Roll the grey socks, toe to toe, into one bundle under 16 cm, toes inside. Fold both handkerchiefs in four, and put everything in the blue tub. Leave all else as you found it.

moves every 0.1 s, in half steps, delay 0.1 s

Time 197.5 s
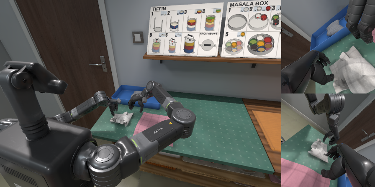C533 R479658441491599504408490538050t515514625i521579625m504580625r487580621l473581609e532612360 L439673454500600500482500402036t515479625i521428625m504427625r487427622l473425610e363656416

L496540498
L496530498500502500500
hold
hold
hold
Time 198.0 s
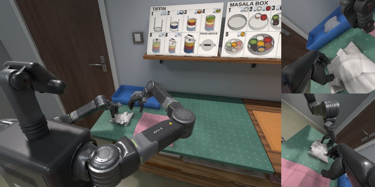C533 R479658441491599504408490538050t515514625i521579625m504580625r487580621l473581609e532612360 L439680454500600500481500402036t515478625i521428625m504428625r487427622l473425610e361659413

Lt501495500i500503500m500503500r500504500l500502500
L498504497498500501500t500493500i500505500m500505500r500506500l500504500e497496502
Lm500505500r500506500
Lt501493499i500505500m500505500r500506500l500504500
Lt501494500i500505500m500506500r500506500l500505500
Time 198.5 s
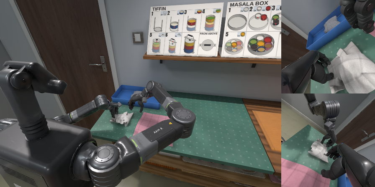C533 R479658441491599504408490538050t515514625i521579625m504580625r487580621l473581609e532612360 L439680454500600500481500402028t514474625i521431626m504431626r487433622l473429610e361658414

Lt501494500i500506500r500506500
Lt500496500i500507500m500506500r500506500l500505500
Lt500495499i500507499m500501499r500506500l500505500
L497506495t500495500i500503499r500506499l500506500
Lt500496500r500506499l500506500
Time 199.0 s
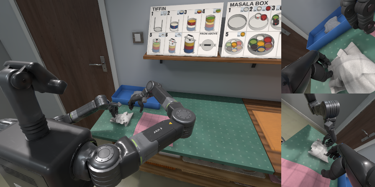C533 R479658441491599504408490538050t515514625i521579625m504580625r487580621l473581609e532612360 L439679454500600501481501402016t515466624i521434627m504436625r487443622l473436610e361658414

Lt500496500r500506500l500506500
Lt500495499r500505500l500506500
L497504495t500495500r500505500l500506500
Lr500504500l500506500
Lt500497500l500506500
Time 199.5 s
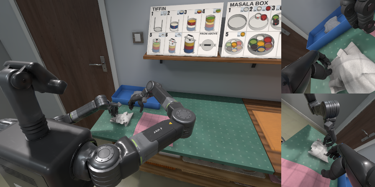C533 R479658441491599504408490538050t515514625i521579625m504580625r487580621l473581609e532612360 L439680454500600500481500402010t515459624i521433626m504435625r487451622l472446610e361658414

L497502495t500495500
hold
Lt500496500i500503499
Lt500498499i500504499m500501500r500488500l500493500
Lt501493496i500508498m500503499l500488499
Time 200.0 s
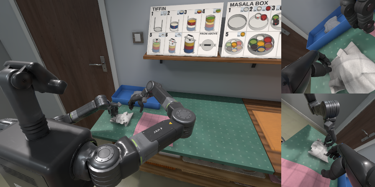C533 R479658441491599504408490538050t515514625i521579625m504580625r487580621l473581609e532612360 L439680454500600500481500402005t515454625i521434626m504435625r487453622l472451610e361658414

Lt500499500i500506500m500504500r501502500l500501500
Lt499501501m500504500r501505500
Li500499500m500503501r500506499l501506500
Lm500504500r500504499l501503499
Lm500504500r500503500
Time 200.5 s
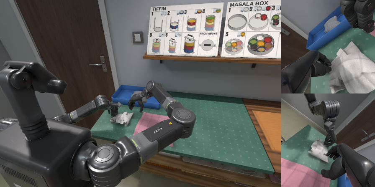C533 R479658441491599504408490538050t515514625i521579625m504580625r487580621l473581609e532612360 L438680454500600500481500402000t515453624i521437626m504440625r487450621l472450610e361658414

L499500498m500505500
Lm500505500
Lm500505500
Lm500506500
L498500497m500506500
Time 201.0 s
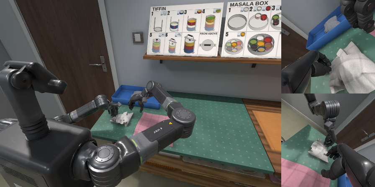C533 R479658441491599504408490538050t515514625i521579625m504580625r487580621l473581609e532612360 L439680454500600500481500402000t515453624i521436625m504445626r488453622l472451609e361658414

Lt500497499m500502499r500494500l500497500
Lt501490497i500505499m501503498l500495500
Lt502483494i499508498m501505497r500496500
R497498502t500503500i500497500m500498500r500497500l500498500 Lt502480492i499510497m501507497
R487510516499498496500t500505500i500495500m500495500r500495500l500496500
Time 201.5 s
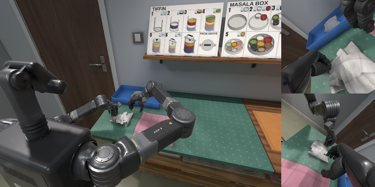C533 R479658441491599504408490538050t515514625i521579625m504580625r487580621l473581609e532612360 L438680454499600500481500402000t516448623i521439625m504447626r488448622l472446609e361658414

R476524533497494492500t500505500i500495500r500495500
R467536544496492491500t500505500i500495500m500495500r500495500l500496500e452504558 Lm500505497
R467538548496492491500t500501500i500499500m500501500r500496500l500496500 L497498499
R466540546497494492500t501511498i500495499m500498500
R468544543497494492500t500502500i500499500l500499500
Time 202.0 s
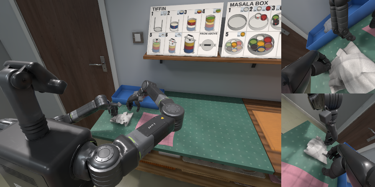C533 R475664449496600501406495534038t515520625i521573625m504574625r487573621l473576609e524613369 L439680454499600500481499402000t516446623i521438625m504449625r488448622l472446609e361658414

R475550531499496491500t500509498i500495499l500499500 Lt502486493m501504498
R483554521t501517495i500490498m500494499
R489550509501500497500t499497500i500501500m500499500
R494542502t499491502
R497524499
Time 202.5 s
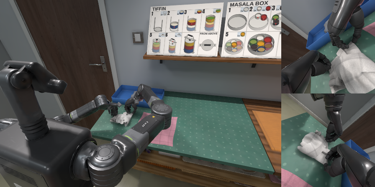C533 R469678456501600499405501532023t515531622i521567624m504570625r487572621l473574609e513618378 L438680454500600500481499402000t516446622i521438625m504449624r488448622l472446609e361658414

Rt500495501i500502501
R499500498501500497500
Ri500502501
hold
R499500498500500500500
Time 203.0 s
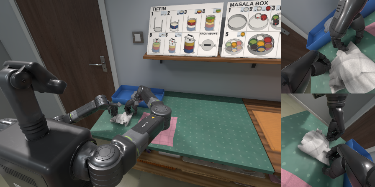C533 R469680456501600500405501532033t515523624i521570625m504572625r487572621l473574609e512620378 L438680454499600500481499402000t516446622i521438625m504449624r488448622l472446609e361658414

Rt500505500i500496500m500496500r500495500l500496500
R497500499
R496500501t500505500i500496500m500496500r500495500l500496500
R494500502t500504500i500495500m500496500r500495500l500495500
R493500500t500504500i500496500m500496500r500495500l500495500
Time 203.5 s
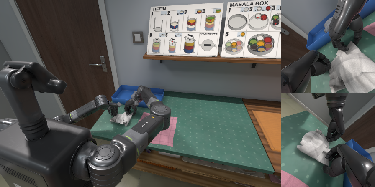C533 R468680456501600500405501531024t515528624i521566625m504567625r487566621l473569609e512620378 L438680454500600500481499402000t516446622i521438625m504449624r488448622l472446609e361658414

R494500499t500504500i500496500m500496500r500495500l500495500
R494500499t500504500i500496500m500496500r500495500l500495500
R496500501t500504500i500496500m500496500r500495500l500494500
R494500502t500504500i500496500m500496500r500495500l500494500e494494506
R493500500t500504500i500496500m500496500r500495500l500494500
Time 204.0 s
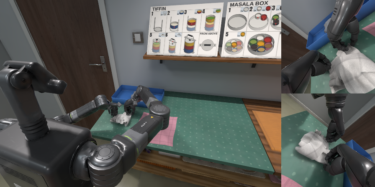C533 R467680457501600500405501532012t515534624i521560625m504561625r487558622l473561610e511620379 L438680454500600500481499402000t516446622i521438625m504449624r488448622l472446609e361658414

R493500500t500504500i500496500m500495500r500495500l500494500
R494500499t500505500i500496500m500495500r500495500l500494500
R494500499t500505500i500496500m500495500r500495500l500494500
Rt500507499i500495500m500495500r500495500l500495500
R497500499t500506499i500494500m500495500r500496500
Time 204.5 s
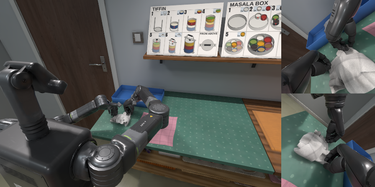C533 R466679457501600500405501532004t515536626i521554626m504554626r487550622l473551610e510619380 L438680454499600500481499402000t516446622i521438625m504449624r488448622l472446609e361658414

Rt500504499i500494499m500494500
Rt500506498m500496499
Rt501513496i499494498m501497498
Rt502520494i499492497m501496497
Rt502524492i498490496m501495497
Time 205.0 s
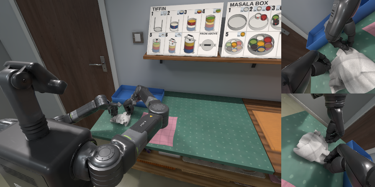C533 R465679457501600500405501532000t515536625i521551626m504551626r487547622l473549610e510619380 L438680454499600500481499402000t516446622i521438625m504449624r488448622l472446609e361658414

R498500497
hold
hold
R501486497 L492500503
R507474496501500502500 L487502509499498498500
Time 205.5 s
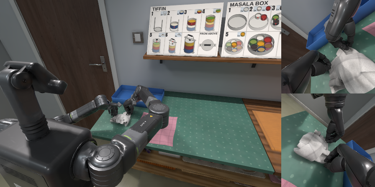C533 R466679457501600500405501532000t514538625i520552626m504550625r487547622l473549610e510619380 L438680454499600500481499402000t516446622i521438625m504449624r488448622l472446609e361658414

R513466494 L478502514
R517470493 L475502517502500499500
R522478493 L474502522502504499500
R523484492498500501500 L472502526500504500500
R525490491 L471502529498504501500
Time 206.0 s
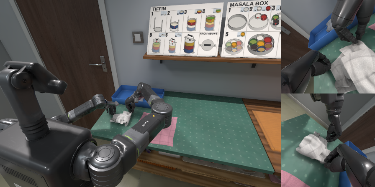C533 R470673456500600500405500532000t514539625i520552626m504551625r487547622l473549610e513617378 L434680458501600500480500402000t516446622i521438625m504449624r488448622l472446609e357658414

R526490492 L470502527501504502500
R526492492 L470502527500504500500
R522490493 L473502525500504500500
R513492494 L482502517
R505496497i500488495 L490502507
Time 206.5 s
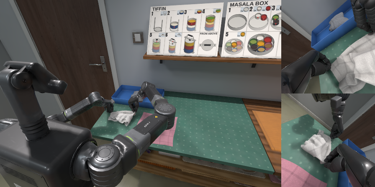C533 R476672455500600500405500532000t514539625i520552626m504551625r487547622l473549610e516616376 L428680464501600500476500403000t516446622i521438625m504449624r488448622l472446609e351657415

hold
hold
hold
hold
hold
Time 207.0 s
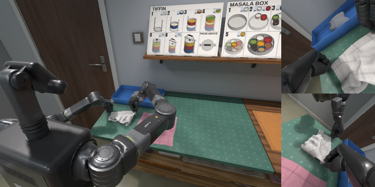C533 R476672454500600500405500532000t515540625i521553626m504551626r487547622l473549610e517616376 L427680465501600500476500403000t516446622i521438625m504449624r488448622l472446609e350657415

Lt501488494
L497494499500504500500t501493495i500506498m500501499r500497501l500498501
L497482499499514503500t499513501i500494500m500489501r499485502l499488502
L500468500501526502500t499534503i500480501m500470502r499474501l499476502
R499496498 L503462498502534499500t499546503i500476501m499467502r500472499l499473500
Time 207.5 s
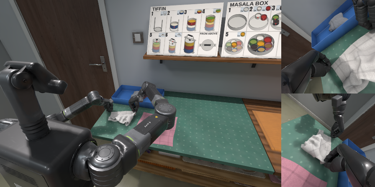C533 R476672455500600499405500532000t515540625i521553626m504551626r487547622l473549610e517616376 L427678465500600500471500404000t516451622i521436625m504443625r487439623l471438611e349656415

L507466496501538497500i500481501m500478500r501483499l501482499
L509474496502540496500t500518499i500492499m500490498r501489499l502489498e478480510
L512484497504540495500m501496499l501494498
L512490497503538493500
L514492496503538493500
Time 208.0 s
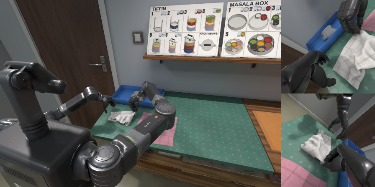C533 R476672455500600499405500532000t515540625i521553626m504551626r487547622l473549610e517616376 L429672464502600502442503419065t515493624i521413625m504413625r488413622l472412609e345651418

L514494496503538493500l500499500
L514496496504540492500
L516498494504540492500
L514498496504538492500
L515500497503538493500
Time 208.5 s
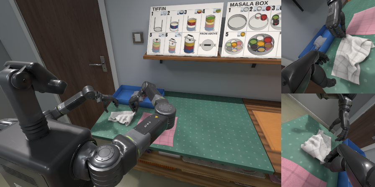C533 R476672455500600499405500532000t515540625i521553626m504551626r487547622l473549610e517616376 L433672464509600503419509442066t515494624i521413625m504413625r488413622l472411609e342650418

L515500497503538493500
L517498496503538493500
L516498494504538492500
L516498494504540492500
L516498494504538492500
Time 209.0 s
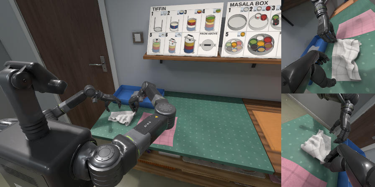C533 R476672455500600499405500532000t515540625i521553626m504551626r487547622l473549610e517616376 L437672463515599502405515472066t515494624i521413625m504413625r488413622l472411609e343649419

L517498496503536493500
L514498496503534493500
L512498497504532495500
L509498496502526496500
L508498497502520496500
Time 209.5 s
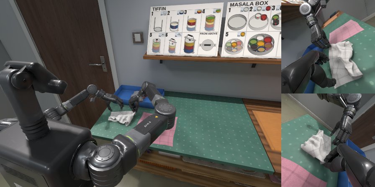C533 R476672455500600499405500532000t515540625i521553626m504551626r487547622l473549610e517616376 L441672463520598499402520501066t515494624i521413625m504413625r488413622l472411609e348648420

L505498497501514497500
hold
hold
hold
L499510498
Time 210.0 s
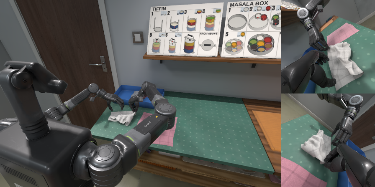C533 R476672455500600499405500532000t515540625i521553626m504551626r487547622l473549610e517616375 L442672463522598498403522509066t515494624i521413625m504413625r488413622l472411609e350648421

L499522498
R501498497503500501500 L497530499
L494526499501502502500
R501500497 L484516501501504502500
R499502498 L475506502501506502500
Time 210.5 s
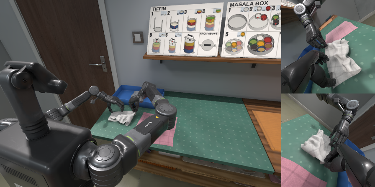C533 R476672455500600501405500532000t515540625i521553626m504551626r487547622l473549610e517616375 L441677463521598498403521510065t515493624i521413625m504413625r488413622l472411609e350649420

L468502507501506502500
R497504499 L468502507499506503500
R496508498e494498506 L473504503501506509500
R496514498 L481508500502506518500t500505500
R497518499 L493512497506508527500
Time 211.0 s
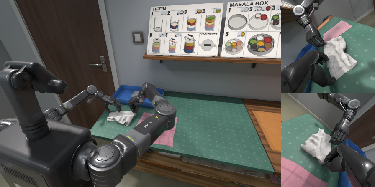C533 R476673455500600500405500532000t515540625i522553626m504551626r487547622l473549610e517617375 L435678464519598498403519514060t515488624i521413625m504413625r488413622l472411609e348648420

R497524499 L501514497505508530500t499509500
R497516499 L501512497503506522500t499511500
L497508499501502512500t499512500
Lt499513500
Lt499513499
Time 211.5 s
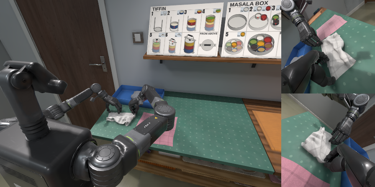C533 R475677455500600501405499532000t514540625i522553626m504551626r487547622l473549610e516618376 L435680464501600500402501520060t515489625i521413625m504413625r488413622l472411609e353644423

Lt499513499
Lt499514499i500500501m499500500
Lt499507500
Lt500495500
Lt501492500
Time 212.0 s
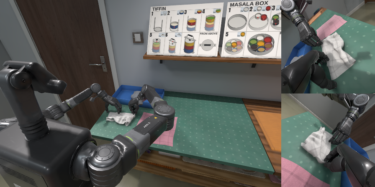C533 R475677455500600501405500532000t514540625i522553626m504551626r487547622l473549610e516618376 L434680464501600500402501519074t514501624i521412626m504412625r488413622l472411609e353644423

Li499502500m500502500
L499502498t500497500m500503500r500503500l500503500
L498492497501502504500t500493501i500508500m501509500r500508500l500508500
L494482499502504506500t500488501i500511500m501511500r500511500l500510500
L488480501503506508500t500489500i500511500m500505500r500505500l500504500
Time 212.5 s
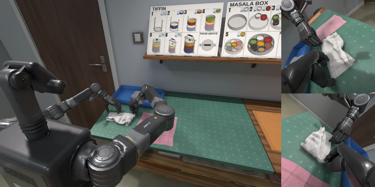C533 R475677455500600501405500532000t514540625i522553626m504551626r487547622l473549610e516618376 L434679464500600500402500520058t515491624i521416626m504419625r488418622l472417609e353644423

L479484502502506506500t500497500i500504500m500504500r500504500l500503500
L472494502501508504500t500498500i500503500
L468498502502508503500t500497500i500503500r500507500l500507500
L469500504502508503500t501486498i500508499m500504499r500501500l500501500
L472502502501506504500t500497500i500502500m500501500
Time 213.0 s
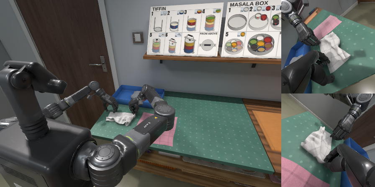C533 R475677455500600501405500532000t514540625i522553626m504551626r487547622l473549610e516618376 L428677465496600502404495526041t515481625i521425626m504425625r488426622l472424609e351641424

L481510500499504503500t500503500i500498500m500499500
L493516500
L497514499
hold
R499502498 L499504498
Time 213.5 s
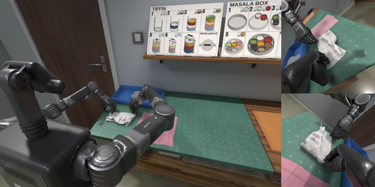C533 R475677455500600501405500532000t514540625i522553626m504551626r487547622l473549610e516618376 L425679465495600502404494528041t515482624i521426625m504425625r488424622l472422609e349642424

hold
Li500498500
hold
R488498501 L491504501m500499501e494494502
R473494506 L479504504500500500500
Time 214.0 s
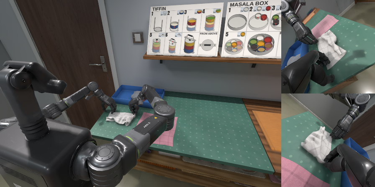C533 R475677455500600501405500532000t514540625i522553626m504551626r487547622l473549610e516618376 L425679465495600502404495528041t515482624i521426625m504425625r488424622l472422609e349642424

R461490509 L468504509
R457488512497498499500 L463506510499500498500
R457484512 L461508509498500497500i500501500m500505500
R457486512500500500500 L459508510496500493500m500507499
R461490509 L457510512493500486500m500508499
